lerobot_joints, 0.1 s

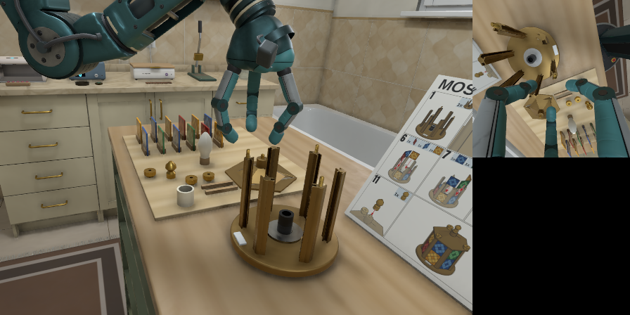R joints 47 17 109 -17 -89 -158, 350 -339 176, 1 -1 -100, -27 96 -1, 55, tips 0 -35 153, 31 18 153, -31 18 153. Torso joints 812. Base. Camera -7 -637 324, 68 63 -39, 70 -71 7
{"j1.pos": 47.4, "j2.pos": 17.4, "j3.pos": 109.4, "j4.pos": -16.8, "j5.pos": -89.4, "j6.pos": -158.3, "grip.pos": 37, "thumb_x.pos": 0.0, "thumb_y.pos": -35.4, "thumb_z.pos": 152.8, "index_x.pos": 31.4, "index_y.pos": 18.1, "index_z.pos": 152.6, "middle_x.pos": -31.4, "middle_y.pos": 18.1, "middle_z.pos": 152.7, "t1.pos": 812.1, "forward.pos": 0.0, "left.pos": 0.0, "turn_left.pos": 0.0}

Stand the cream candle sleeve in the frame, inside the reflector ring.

{"j1.pos": 43.1, "j2.pos": 7.6, "j3.pos": 116.8, "j4.pos": -18.7, "j5.pos": -88.5, "j6.pos": -155.6, "grip.pos": 37, "thumb_x.pos": 0.0, "thumb_y.pos": -35.9, "thumb_z.pos": 152.7, "index_x.pos": 32.2, "index_y.pos": 18.3, "index_z.pos": 152.3, "middle_x.pos": -31.9, "middle_y.pos": 18.2, "middle_z.pos": 152.4, "t1.pos": 812.1, "forward.pos": 0.0, "left.pos": 0.0, "turn_left.pos": 0.0}
